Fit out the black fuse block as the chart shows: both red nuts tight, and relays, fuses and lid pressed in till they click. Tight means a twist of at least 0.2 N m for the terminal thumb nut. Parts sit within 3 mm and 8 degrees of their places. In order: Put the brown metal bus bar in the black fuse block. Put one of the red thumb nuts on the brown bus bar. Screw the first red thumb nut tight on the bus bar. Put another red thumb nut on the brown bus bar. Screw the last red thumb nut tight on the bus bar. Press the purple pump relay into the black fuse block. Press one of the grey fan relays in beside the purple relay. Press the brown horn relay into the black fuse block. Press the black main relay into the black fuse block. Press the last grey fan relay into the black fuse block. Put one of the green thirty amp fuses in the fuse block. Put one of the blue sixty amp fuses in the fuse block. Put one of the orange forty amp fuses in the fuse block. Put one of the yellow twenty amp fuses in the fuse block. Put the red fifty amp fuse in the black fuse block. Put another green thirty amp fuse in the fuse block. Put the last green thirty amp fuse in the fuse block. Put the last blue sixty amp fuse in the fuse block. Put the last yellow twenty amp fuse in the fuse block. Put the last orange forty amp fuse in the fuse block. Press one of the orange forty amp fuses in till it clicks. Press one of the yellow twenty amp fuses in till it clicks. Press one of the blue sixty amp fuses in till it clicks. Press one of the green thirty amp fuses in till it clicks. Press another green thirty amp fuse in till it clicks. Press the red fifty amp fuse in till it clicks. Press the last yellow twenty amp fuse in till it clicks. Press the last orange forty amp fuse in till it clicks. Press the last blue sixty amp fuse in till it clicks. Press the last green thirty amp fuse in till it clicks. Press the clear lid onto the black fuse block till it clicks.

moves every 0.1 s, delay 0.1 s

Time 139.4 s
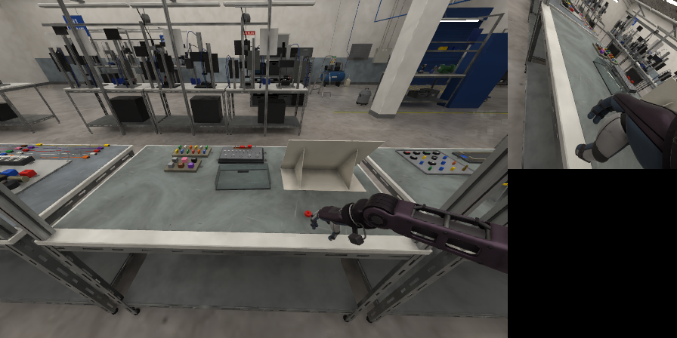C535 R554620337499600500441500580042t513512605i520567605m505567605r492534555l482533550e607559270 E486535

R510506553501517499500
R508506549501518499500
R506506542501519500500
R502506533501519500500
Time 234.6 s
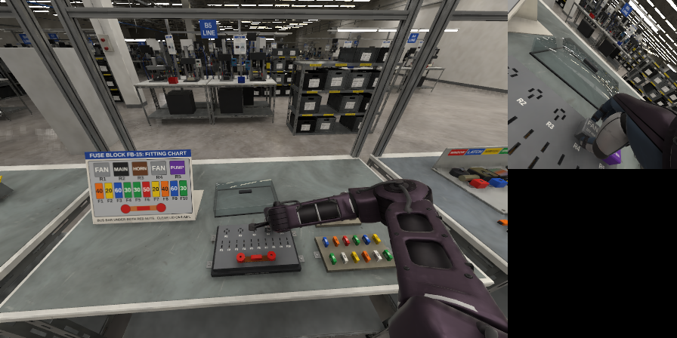C535 R511636350499600503495497600011t512523604i513557605m505537553r492534548l482534543e573565311 E486535

hold
R500508500
R500503500
R500499501
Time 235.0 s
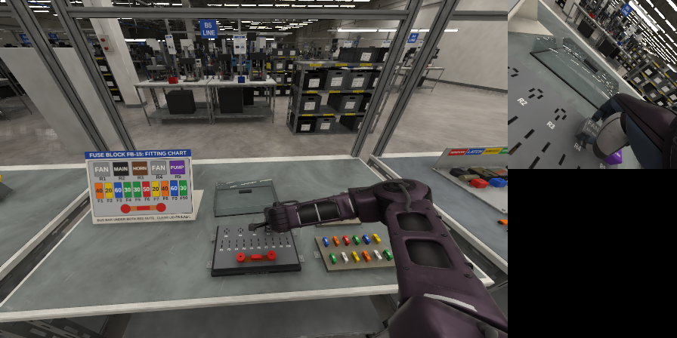C535 R511636349499600503495497600011t512524603i513557605m505537553r492535547l482535542e573564311 E486535

R500497500
R500497500
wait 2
Rt502521493i503477492r500501500
Rt499500500i500499500r500500499
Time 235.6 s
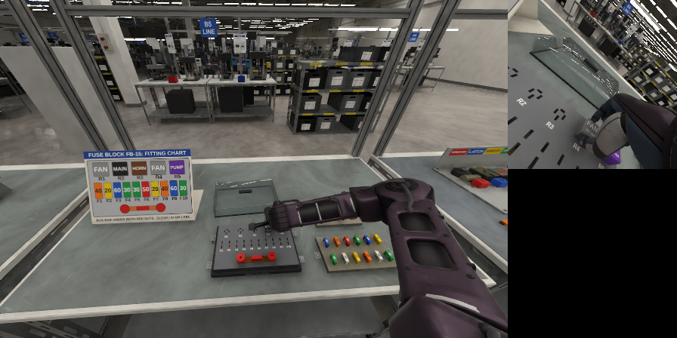C536 R511635349499600502495498600012t513523604i512557605m505537553r492535547l482535542e574564310 E486535

Rt500498500i500502500r500499500
R501494500t500497499i500505500r500499500
R506485502t500490500i500510500m500500502r500500501l500499501
R514477505t500490500m500500505r500499505l500499502
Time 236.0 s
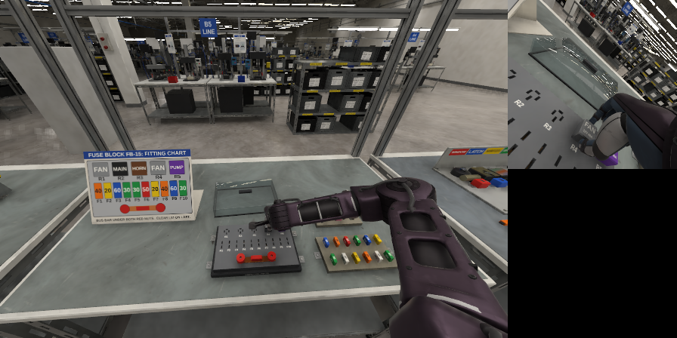C536 R512632349499600502495498600020t513517604i512562605m505537553r492535547l482535542e575562309 E486535

R528482511i500504500m500499507r500499504l500498505
R540491516t500498500m500499506l500499504e526490482
R547496519499500500500t500501500m500500505r499501504
R548498520t500502500r500500504
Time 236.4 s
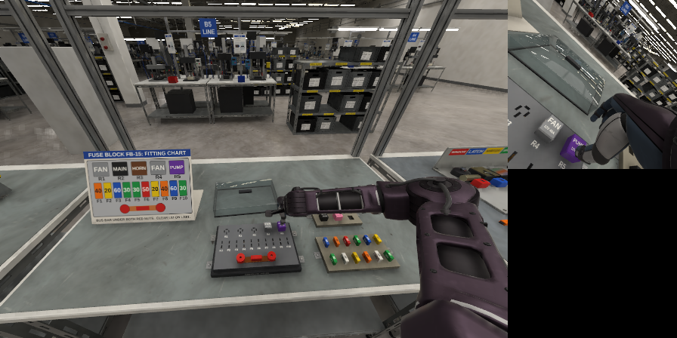C536 R528627356499600501495499600028t513511604i512566605m505536561r492534551l481533547e585558302 E486535

R548499520l501500501
R547500519500500499500r500500502
R547500519l500500501
R548500520l500500501e510497490
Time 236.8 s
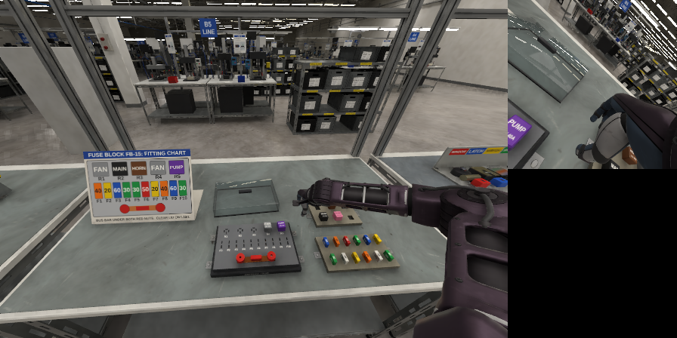C535 R549627365499600501495499600027t513512604i512566605m505537562r492534555l482533548e593558294 E486535

R548499520l500500501e507497493
R548499520500500499500l500500501e504499496
R548499520l500500501
R547501519
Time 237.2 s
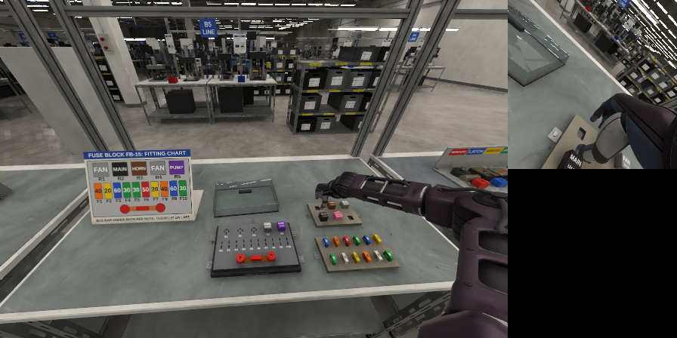C536 R570627374499600500495500600027t513512604i512566605m505537562r492534555l482533549e594557292 E486535

R540512516500500500500
R531522513
R517526507500500499500l501500501
R505525502
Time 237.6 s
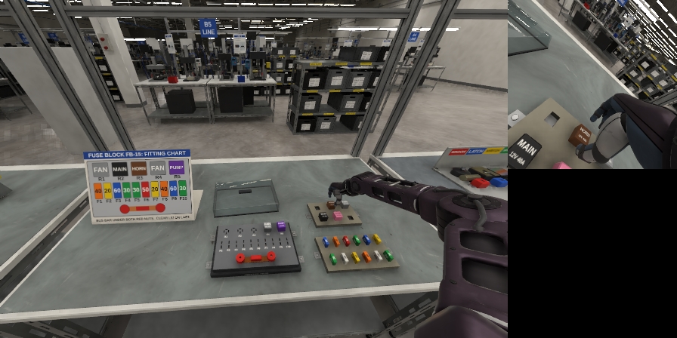C536 R584635379499600500495500600027t513512604i512566605m505537562r492534555l482533549e591563296 E486535

R499515499
hold
hold
hold
